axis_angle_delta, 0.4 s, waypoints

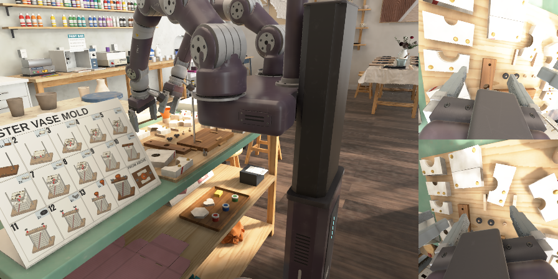R 561 -205 984, 20 33 -92, 17 -94 -30, 94. L 531 -27 980, 20 -24 -95, -5 -97 24, 94. Base. Camera -293 803 1307, 50 -80 -34, -85 -52 -3

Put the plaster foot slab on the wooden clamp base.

right position: 1.6 1.2 -0.7; rotation: -0.30 -0.44 -0.85 0.3; gripper: 5.4
left position: 2.1 -0.3 -0.6; rotation: -0.17 -0.01 0.99 0.5; gripper: 5.4
base: 0.1 0.1 -0.1
